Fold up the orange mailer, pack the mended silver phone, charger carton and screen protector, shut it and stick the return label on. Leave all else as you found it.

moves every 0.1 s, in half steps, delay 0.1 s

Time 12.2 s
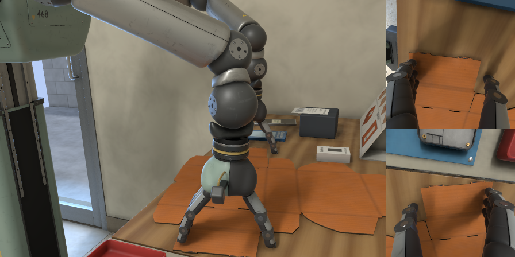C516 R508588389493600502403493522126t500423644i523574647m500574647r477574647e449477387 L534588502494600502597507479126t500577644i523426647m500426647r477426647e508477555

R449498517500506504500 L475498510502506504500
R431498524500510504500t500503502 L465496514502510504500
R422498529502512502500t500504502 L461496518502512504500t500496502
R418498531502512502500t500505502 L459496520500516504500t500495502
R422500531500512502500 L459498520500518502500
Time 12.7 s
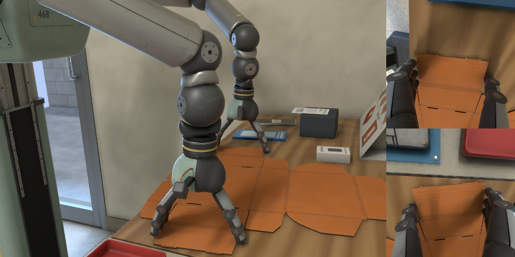C516 R492588395493600503405493530126t500423644i523574647m500574647r477574647e438475373 L526588506493600503595508469126t500577644i523426647m500426647r477426647e507475561

R424502531500512504500t500504502 L463500520500514502500
R426500530502512504500 L467500518500512502500
R426500530502512502500t500504502 L471500516502508502500t500497501
R430502528500510502500t500505502 L473500512502506502500
R443502521e481500487 L475500512e498494504
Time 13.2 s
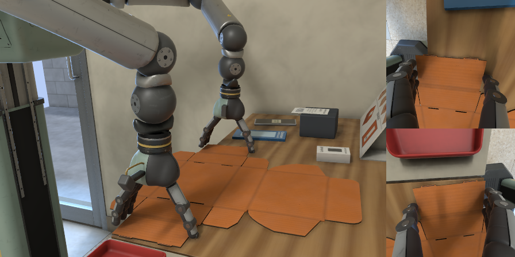C516 R473588403493600503409493540126t500423645i523574647m500574647r477574647e427476365 L518587510493600504591508460126t500575645i523426647m500426647r477426647e506475566

R457502517t500505501e492498494 L479500511
R475502512 Lt500498501
L496500502
hold
R498500500t500504502 L498500500
R498496500502500502500t500505501i500499500m500499500r500499500 L498496500i500502500m500502500r500502500
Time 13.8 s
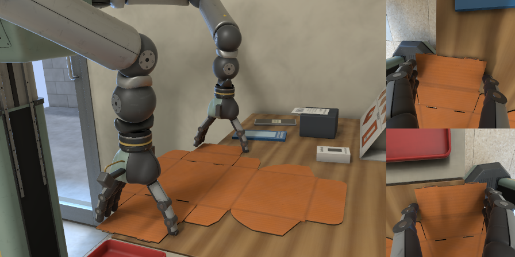C516 R467588405493600503409493541126t500425644i523574647m500574647r477574647e425475364 L515587511493600504591508459126t500575645i523426647m500426647r477426647e506474567

R498478502500500500500t500507501i500495500m500495500r500495500 L506474496498498504500t500495500i500505500m500505500r500505500
R502460508498500496500t500509500i500492500m500492500r500492500 L516454491494494508500t500491500i500508500m500508500r500508500
R510460527t500510500i500490500m500490500r500490500 L521456487489488515500t500490500i500510500m500510500r500510500
R517474549500500498500t500509499i500489499m500489499r500489499 L523474487483482521500t500491499i500511500m500511500r500511500
R526488571498500498500t500508500i500489500m500489500r500489500 L525488487481480525500t500492500i500511500m500511500r500511500
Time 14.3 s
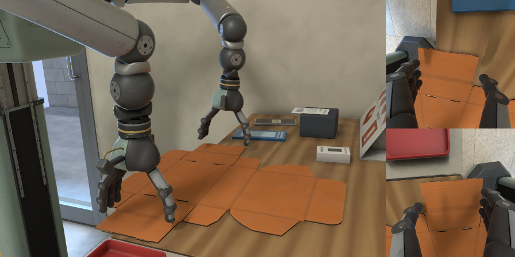C516 R469581409495600502409495541111t500435645i523564647m500564647r477564647e427472365 L518580509485599498593514465112t500566646i523436647m500436647r477436647e505471570

R531496588498500498500t500506500i500489500m500489500r500489500 L525494485480480527500t500493500i500511500m500511500r500511500
R532498594500500498500t500505500i500490500m500490500r500490500e570506558 L521498485481480525500t500494500i500511500m500511500r500511500
R532498594500500496500t500506500i500496500m500496500r500496500 L521498485481478523500t500494500i500511500m500511500r500511500
R531498592498500496500t500507500i500496500m500496500r500496500 L519498485481478523500t500493499i500511500m500511500r500511500
R531498592t500504500i500499500m500499500r500499500 L519496485481480525500t500492499i500511500m500511500r500511500
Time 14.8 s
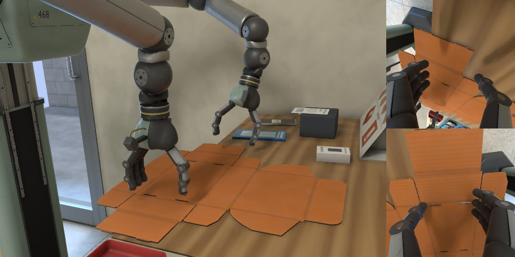C516 R478580434498600501409497541089t500444646i523551647m500551647r477551647e445475381 L525579504464590475593531480087t500557646i523452647m500452647r477452647e505477570

R532498594500500498500t500505500i500494500m500494500r500494500 L519498485481480525500t500491499i500510500m500510500r500510500
R531498592500500496500t500499499i500499500m500499500r500499500 L519498485481480523500t500491500i500505500m500505500r500505500
R529502582t500502499i500499500m500499500r500499500 L519498485481480523500t500490500i500504500m500504500r500504500
R524512567t500503500i500499500m500499500r500499500 L519498483479478525500t500490500
R519528543500500498500t500515500i500493500m500493500r500493500 L517498483479478525500t500499500
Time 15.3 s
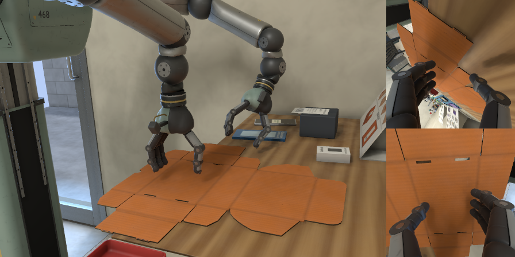C516 R486581458499600500409499541083t500447645i523548647m500548647r477548647e457479400 L531578500452574453586550489065t500545645i523463647m500463647r477463647e505485563

R515540523t500501500i500501500m500501500r500501500e514520537 L517498483481480523500t500489499i500508499m500508499r500508499
R509538510t500500499i500502500m500502500r500502500 L517498483481480523500t500498500i500501500m500501500r500501500
R502530502t500496500 L515498483483480523500
R496518498 L507498490489488515500t500499500i500497500m500497500r500497500
Rt500497500
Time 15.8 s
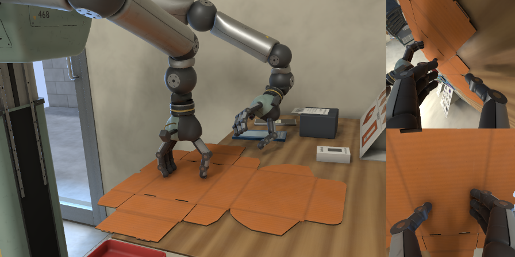C516 R489588463500600500409499541076t500453645i523547646m500547646r477547646e459482405 L536578495448553433575566495056t500539645i523466647m500466647r477466647e505494553

Rt500497500r500502500
Rt500496500i500502500m500502500
hold
Rt500495500m500503500r500503500
R494516498495500490500i500503501m500503501r500503501
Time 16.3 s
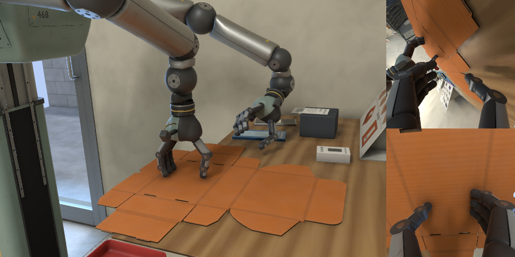C516 R489588463499600501409499541077t500453645i523547646m500547646r477547646e459482405 L536578495448552432574567494056t500538645i523464647m500464647r477464647e505494553

R492514500491500479500t500494500
R488512501486500471500r500503501
R488514501484500469500 L498498500
R488514501484500467500m500503501
R490514501484502465500r500504501
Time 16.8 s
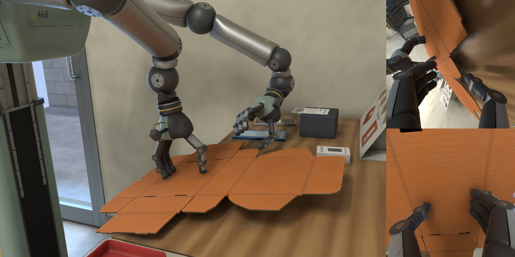C516 R488587463522597490412525540079t500450645i523547647m500547647r477547646e460481408 L536578495448552432574567494056t500538645i523464647m500464647r477464647e505494553

R494514498488500473500t500496501i500504501m500504501 L491498482
Rt500497501 L479500455
R500516496498502494500m500505500r500505500 L468500430
Ri500505500 L459500414
Rt500498500m500506500r500505500 L459500416
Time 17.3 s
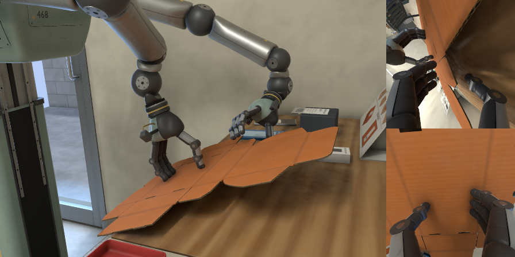C516 R487586464533593485415537538081t500449645i523547647m500547647r477547647e461482412 L530578482448552432574567494056t500538645i523464646m500464646r477464646e504497553

R502516494t500499500r500505500 L463498424
R502518494502500506500 L473500445500500498500
R506520492507500518500t500499500i500505500r500505500 L483502477498500494500
R508520492512502525500i500506500 L490504499495500490500
R506522492514502527500t500499500r500505500 L492504504493500488500
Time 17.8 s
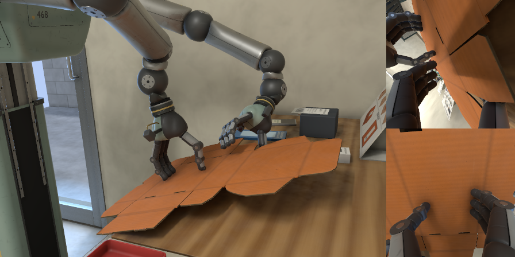C516 R488587464522597490411524540081t500449645i523548647m500548647r477548647e460481408 L524579470451553431577563493056t500538645i523464646m500464646r477464646e502501556

R506522492514500529500t500500499m500505500r500505500 L492504504493500488500
R504522492514500531500t500500499 L492502504493500486500
R502522494512502525500t500499500i500502500r500503500 L486500505493502482500
Rt500503501i500499500m500499500r500499500 L481498509492502474500t500496500
Rt500506501i500496500m500496500r500495500 L475498512490502471500t500495500
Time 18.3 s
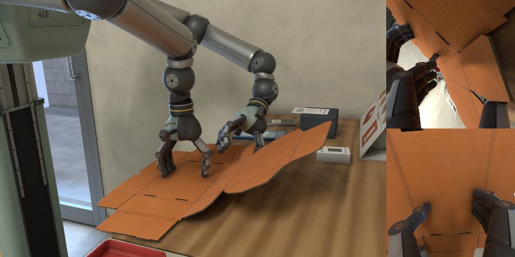C516 R490588463501600500409501541082t500451644i523552646m500551646r477552646e459482405 L522580472458556428586550489059t500541645i523464646m500464646r477464646e499503568

Rt500510501i500493501m500493501r500493501 L473500512490502469500
Rt500513500i500492500m500492500r500492500 L475502510490502469500t500494500
Rt500512500 L475504510490502469500t500493500
Ri500494500 L475504510490502469500t500492499
Rt500508501m500495501 L474504508490504469500
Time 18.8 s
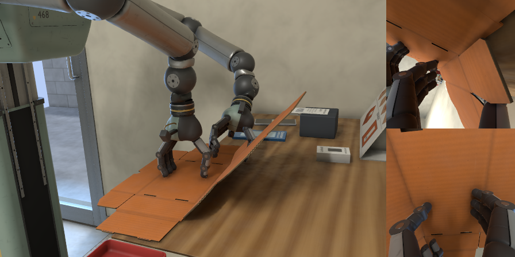C516 R490588463500600500409500541077t500453644i523549646m500547646r477548646e459483405 L517581474474559423596522484058t500540645i523464646m500464646r477464646e492505583

Rt500505501i500496501m500497501r500496501 L476506507490504469500t500492499
Rt500503501i500497501m500498501r500497501 L476508507490504469500
R494518496500500500500t500501501r500498501 L475506510490504469500t500493500
Rm500499500r500499500 L471500512490504471500t500493500
Rt500499500i500498500 L475504512491504477500
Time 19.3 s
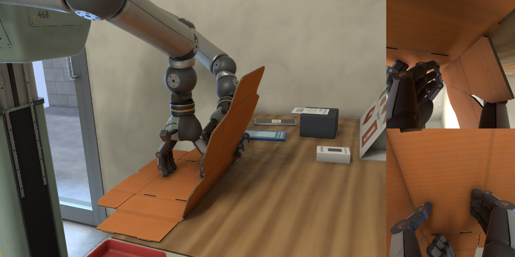C516 R490588463500600501409500541076t500453645i523548646m500547646r477547646e458483405 L513581476488557419597491480055t500537645i523464646m500464646r477464646e486505593

L486514505
Rt500499500m500500501 L492524500
Ri500499501m500501501r500500501 L494530500
R490508493500500496500t500499500 L492532502t500496500
R481492487502500492500i500500501r500501501
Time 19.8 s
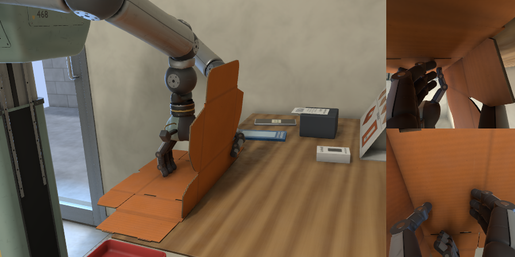C516 R489588463500600501409500541076t500452645i523547646m500545646r477546646e458483405 L512582477490555417597486479054t500536645i523464645m500464646r477464646e485506594

R475478483501500490500t500499500 Lt500497500i500500502
R477466483503500490500t500498500m500501500r500501500e486474463
R481468489502500492500m500501500
Lt500498500i500500503
hold
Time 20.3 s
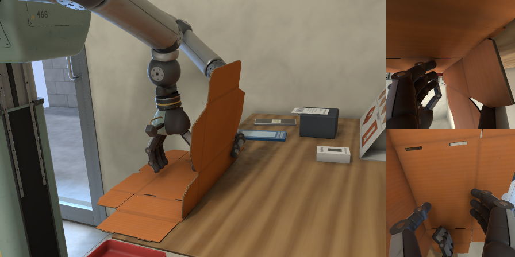C516 R484582460507600502409506541079t500451645i523548647m500548647r477548647e455478397 L512582477489555417597487479055t500536645i523464645m500464646r477464646e485506594

hold
Lt500498500
hold
Li500499503
R502500496 Lt500498500
Li500498503
hold
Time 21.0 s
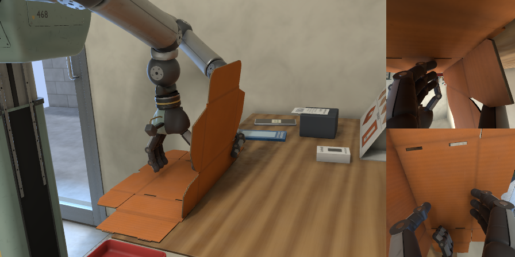C516 R485582460507600502409505541080t500450645i523548647m500548647r477548647e455478397 L512582477489555418597487478055t500537645i523465646m500464646r477464646e485506594

hold
R467500510503498488500t500504500i500497500m500497500r500497500 Li500497502
R431502520504496474500t500507500i500494500m500493500r500493500
R409502525504496466500t500511500i500490500m500490500r500490500 Lt500498499
R404502530504496464500t500502500i500499500m500499500r500499500 Li500497502
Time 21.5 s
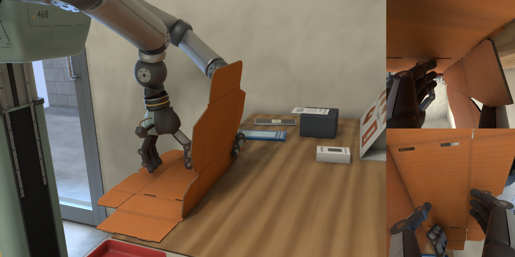C516 R476582463520598504410516540072t500454645i523544647m500544647r477544647e453481393 L512582477489556418597487478056t500537645i523465646m500464646r477464646e485506594

R413504527504496468500t500513499i500493500m500494500r500494500 L492530502500498496500
R425510524504496472500t500501500i500498500m500498500r500498500
R451524515501498476500t500504500i500495500m500495500r500495500e508548536 Lt500498500i500496502
R476540507499498482500t500508499i500495499m500495499r500495499e502542530
R496544500497500488500t500518497i500491499m500491499r500491499
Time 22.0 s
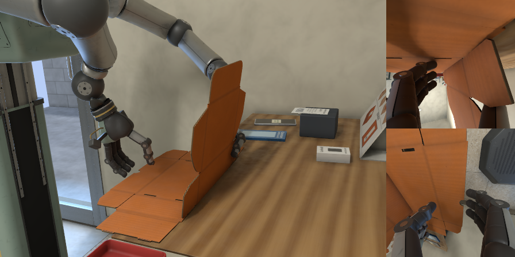C516 R457586469545589508416539538059t500461645i523538647m500538647r477538647e454493400 L512582477489556418597487478056t500538645i523465646m500464646r477464646e485506594

R512536495498500492500t500501500i500499500m500499500r500499500 Li500495502
R525516490t500495501 Li500495503
R533494490 Lt500497500
R530468498500500500500
R522448507e515468511
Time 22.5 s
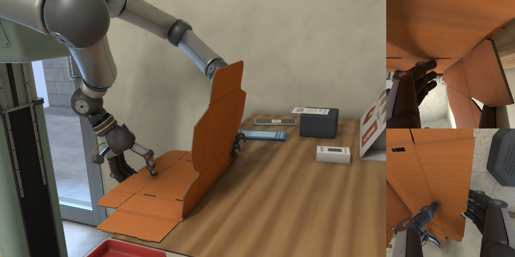C516 R463590468549587506418544537054t500464645i523535647m500535647r477536647e453492398 L512582477489556418597487478056t500538645i523465646m500464646r477464646e485506594

R531438514500500502500
R547438515502500506500
R565450510507502514500r500494500 Li500494502
R580464501511502521500r500493499
R586480493516502527500m500496500r500492499
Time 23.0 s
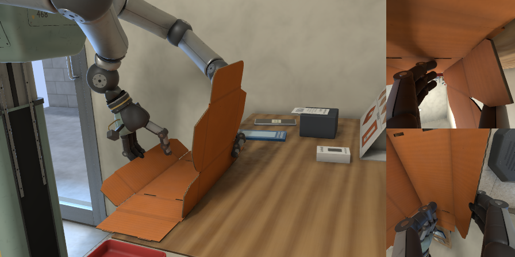C516 R474577471542590508415536538059t500463645i523538647m500539647r477540647e454480395 L512582477489556418597487478056t500538645i523465646m500464646r477464646e485506593

R579496487516500531500r500492499
R573514482518500533500i500495499m500495499r500493499
R565524478516502529500i500493499m500494499
R541518484511502517500i500492499
R518506493i500489500r500501501
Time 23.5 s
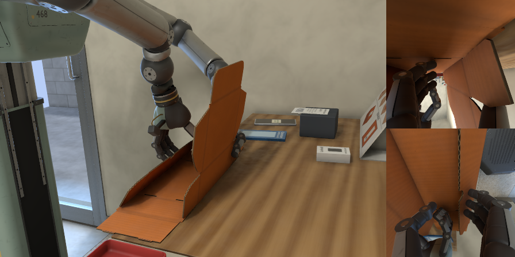C516 R491579467516597520409506541057t500463645i523543647m500537646r477532646e451481390 L512582477489555418597487478056t500538645i523464646m500464646r477464646e485506594

Ri500487500m500495500r500503501 Li500494502
Ri500486499r500504501
R502500498i500485499 Li500493503
R480488507497500490500i500484499 Lt500497500
R457478517495500484500i500484498m500496499e500486498
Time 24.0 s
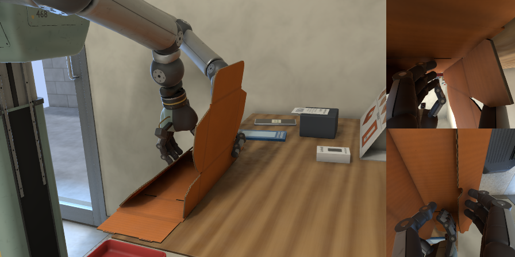C516 R491579467515596522409505541055t500463645i523541647m500535647r477535647e451480390 L512582477489555417597487479056t500538645i523464646m500464646r477464646e485506594

R437484518497500484500i500487498m500500499
R428498510501500490500m500503500
R432508496506498494500i500495499
R443510479510498497500i500499500
R451508453514498499500i500507501
